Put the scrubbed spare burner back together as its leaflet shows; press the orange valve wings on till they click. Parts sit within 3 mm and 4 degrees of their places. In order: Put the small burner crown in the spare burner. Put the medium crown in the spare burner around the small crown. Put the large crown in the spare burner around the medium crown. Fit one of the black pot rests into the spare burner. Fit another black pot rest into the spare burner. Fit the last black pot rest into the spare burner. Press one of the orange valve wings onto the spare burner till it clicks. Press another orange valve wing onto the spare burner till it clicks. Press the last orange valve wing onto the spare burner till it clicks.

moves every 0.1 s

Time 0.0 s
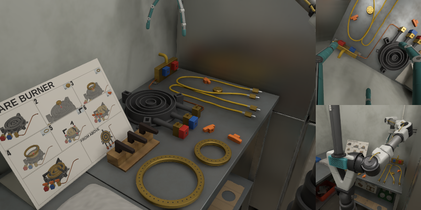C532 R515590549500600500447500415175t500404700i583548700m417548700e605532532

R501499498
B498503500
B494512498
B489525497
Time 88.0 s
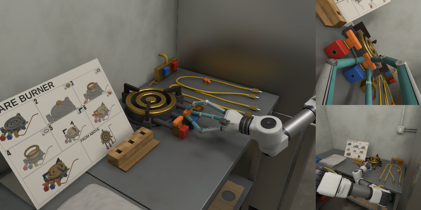C532 R531649478420513558545451574018t500484698i511507699m485509699e669623474

R500514499500501500500e502515492
R500518499t500517494i475487488m525483488e503515491
R501522499t500519494i470484486m527480487e503515491
R501524500t500520493i466480483m529476485e504514491
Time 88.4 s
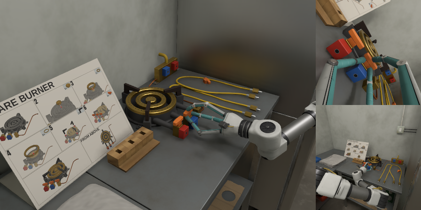C532 R530651478420511559547451573019t500487698i514509699m488512699e669628471

R501524500t500523490i467479483m531477484
R501522501t500522491m530476484
R501515501i466478483e505506496
R502507502e507507496
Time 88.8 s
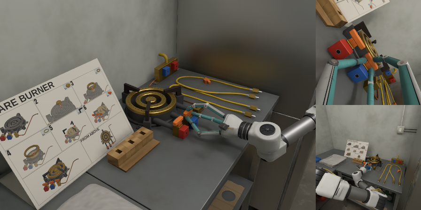C532 R530651478420510559548452573019t500489697i514511699m489515698e670630469

R502500502e508509494
R502494501e508509494
R502492501e507508494
R501493500i468481484m531478484e505506495
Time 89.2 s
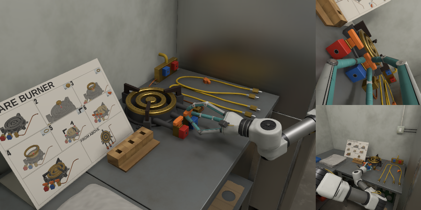C532 R531650478420513559546451574018t500486698i512508698m487511699e672634467

R501494500i470483485m532480484e503504496
Re501501498
Rt500525490i471484486m533482484
hold
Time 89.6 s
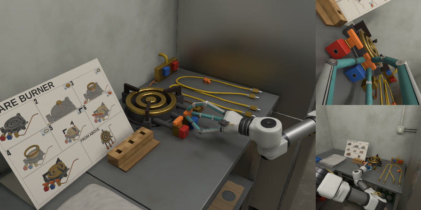C532 R531650478420514558546451574018t500485698i511507698m486510699e673635466

hold
R501497499t500513496i485491495m517491494
R501498499t500500501i500500501m500500501
Rt500499500i501501500m499501500
R500499499t500499499i501501499
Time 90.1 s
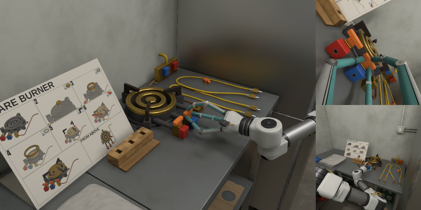C532 R531650478420513559546451574021t500483699i513507699m484510700e673635466

Rt500499499i501501499m499501499
R500499499t500499500i502501500m499502500
Rt500494501i507504501m495503500
Rt500492501i507504501m494503500
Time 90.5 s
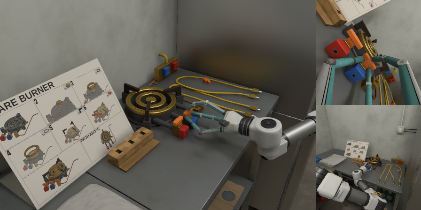C532 R531650478420513559546451574027t500480698i516509699m482512699e673635466

Rt500492501i506503501
Rt500498500m499500500
Rt500501500
Ri501501500
R504497496
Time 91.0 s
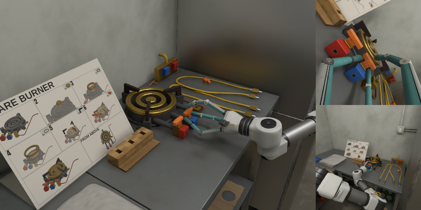C532 R531650478420513559546451574038t500475699i522512700m478513699e673635466

R510494492
R514488489
R513481489
R509471492e503490507
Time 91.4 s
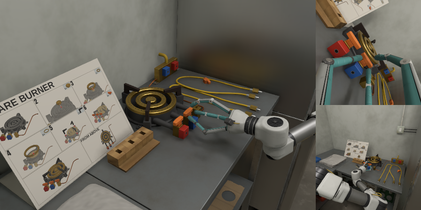C532 R535646476420514559546451574038t500475699i522513700m478513699e675634467

R503461496e498487509
R500457499e495486510
R498461500e495488508
R498471500e496491506
